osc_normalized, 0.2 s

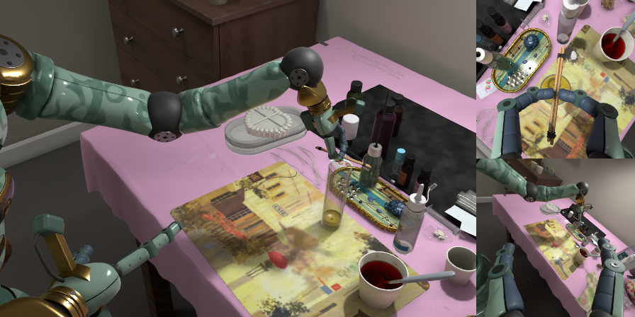R 343 -116 342, 12 94 -31, 90 3 43, 83, tips 0 -50 96, 0 49 97. L 571 267 162, 48 -11 -87, -21 -98 0, 2, tips 0 7 84, 0 -6 85. Camera 484 -398 677, -11 77 -63, 99 14 0

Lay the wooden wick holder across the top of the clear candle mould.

[0.000, 0.000, 0.000, 0.000, 0.000, 0.000, -1.00, 0.000, 0.000, 0.000, 0.000, 0.000, 0.000, 0.003, -0.003, -0.023, -0.009, -0.028, 0.000, 1.00, 0.000, 0.000, 0.000, 0.000, 0.006, -0.005]
